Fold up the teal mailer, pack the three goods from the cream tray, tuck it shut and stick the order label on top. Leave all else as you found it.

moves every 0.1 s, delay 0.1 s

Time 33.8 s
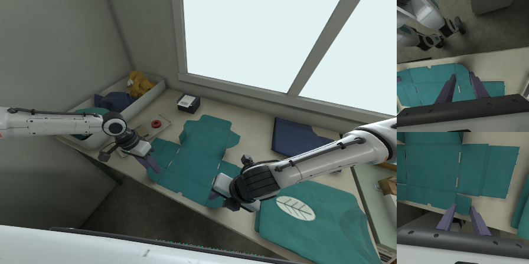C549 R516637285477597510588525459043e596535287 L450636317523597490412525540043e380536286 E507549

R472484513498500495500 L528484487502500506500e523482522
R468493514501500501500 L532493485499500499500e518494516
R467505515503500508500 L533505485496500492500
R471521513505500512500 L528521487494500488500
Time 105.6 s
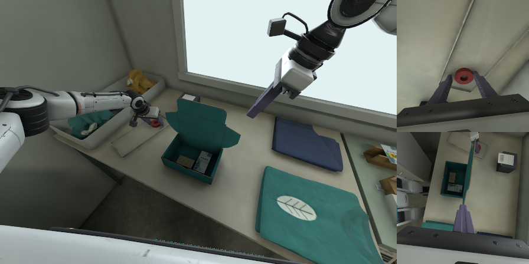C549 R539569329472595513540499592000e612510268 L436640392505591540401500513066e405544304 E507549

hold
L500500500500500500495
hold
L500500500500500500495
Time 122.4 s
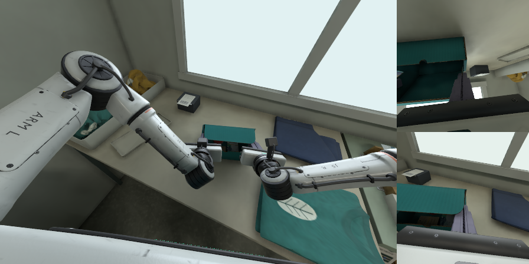C549 R556616340514544589598505482002e611548274 L505616346510545589400504509002e449535311 E507549

R500501500501500500500e500506498 L500501500e500505498
Re500499500 Le501499500
hold
hold
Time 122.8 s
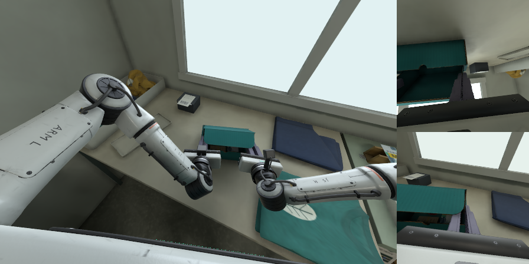C549 R555617339514538591598505482012e611554272 L505617346510539592400504509002e449541311 E507549

R502496492 L500500500501500499500
R505491476
R514488471499498499500e523498474
R526487478497496497500e535492457
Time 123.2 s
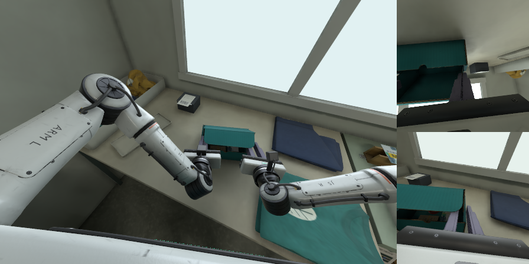C549 R556616334514539591598505483022e613554270 L505617345510539591401505509002e449541311 E507549

R530482488493490493500e542475444
R526474493487481488500e540458433
R514469497484477486500e530458438
R501472500484477487500 L500500500501499499500
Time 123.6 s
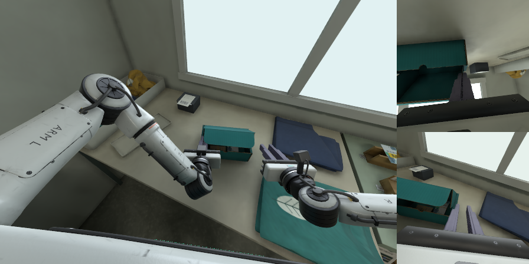C549 R567608328504548587600494499022e629543247 L505618346510539591401505509002e449541311 E507549

R494477503485478487540
R486481507484477487540 L500500501
R475485511482475486540
R467488514481474484540
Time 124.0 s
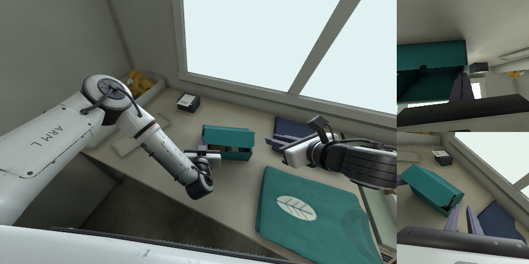C549 R566597329488568572591479535022e632530238 L505617346510539592400505508002e449542311 E507549

R463490515480472482540e466464560
R460491514479470482524e455470563
R456496510477469482500
R455502505478469482500
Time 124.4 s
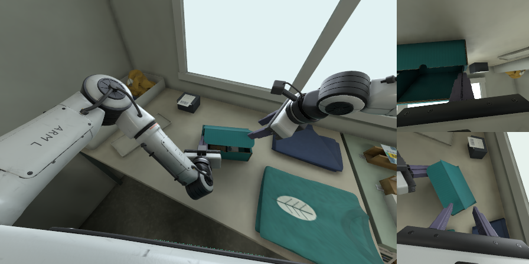C549 R550592336484589542561476575062e619515262 L505618346510539592400505508002e449542311 E507549

R457511501480472484500
R464518499484476486500
R477523499490484491500
R489522500495492496500
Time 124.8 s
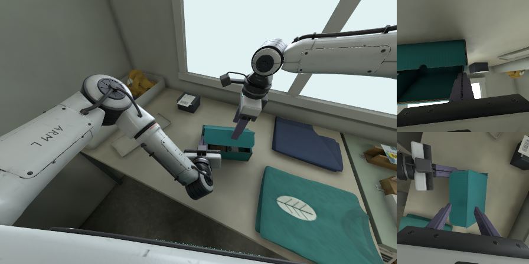C549 R533595337497600508520493598071e592513285 L505618346510539592400505508002e449542311 E507549

R497514501
hold
R500500500501500500500
hold
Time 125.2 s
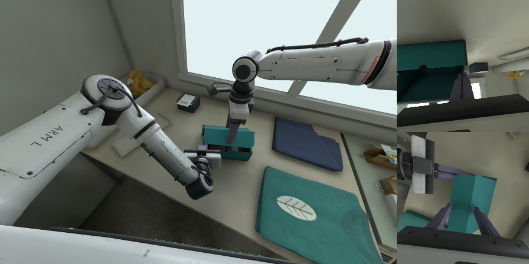C549 R529602337500600503513497599071e586517289 L505618346509539592400505508002e449542311 E507549

L500500500500500500520
hold
hold
hold
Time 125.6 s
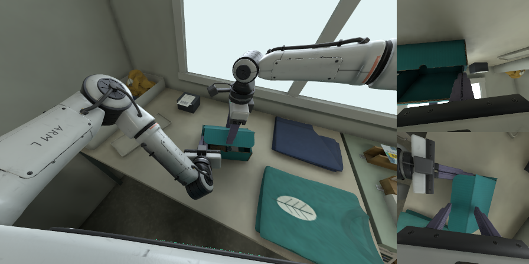C549 R529602337500600504513496599071e586517289 L505618346509539592400505508002e449542311 E507549

L498498496
L492493484e489506501
Re498497500 L484489476500501501478e481507501
L476492483498504503500e467502502
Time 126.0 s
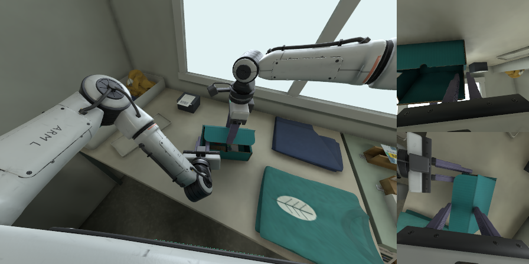C549 R529601337500600504513496599071e586517289 L504616343510539592400505508022e447542311 E507549

L474496497496508506500e451497501
L481501508491517512500e436486497
L492504513486527518500e429476490
L501504514483533522500e441463486
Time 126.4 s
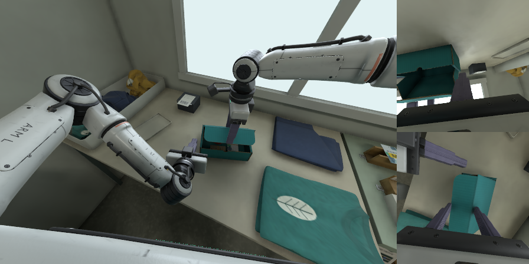C549 R530601337500600504513496599071e586516289 L494614340518547586403496522000e427540311 E507549

L504504513482535523500e470447488
L506502510484531520500e496443492
L504502508486527516500e518446494
L502503505487524515500
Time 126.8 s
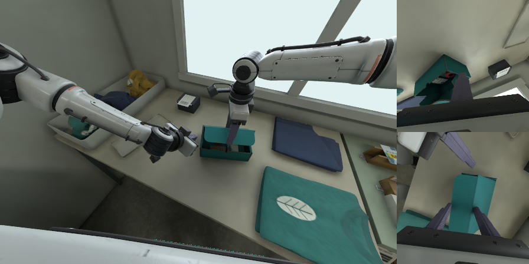C549 R529602337500600504513496599071e586516289 L495616346533574559429479567000e412521306 E507549

L501500506490519512500
L501499505493514510500e534471495
L500500504494511508500e518490498
L500502504494511508500e504504502
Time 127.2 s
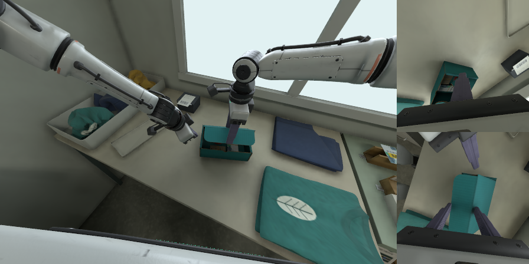C549 R529601337500600504513496599071e586516289 L495616348533586539453479586000e427502304 E507549

L501501504494512508500e492516506
L500502502494512508500e487524508
L500502504492516511500e491534511
L500503508488523516500e507542514
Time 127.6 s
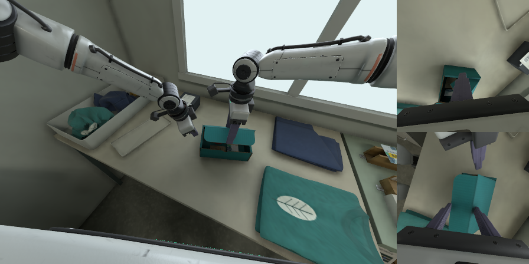C549 R530601337500600504513496599071e586516289 L496616351527593524473483595000e426507306 E507549

L502506508487525517500e528539514
L509513504489520513500e539530509
L512518502494513508500
L509521501
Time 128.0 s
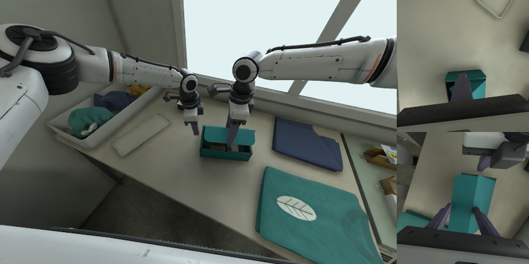C549 R529602337500600504513496599071e586516289 L498620353510600501507498600000e435524311 E507549

R501504500502500499500 L505519501
R501511502508500499500 L502511501501500500500
R500518504513499499500
R501521508513499499500
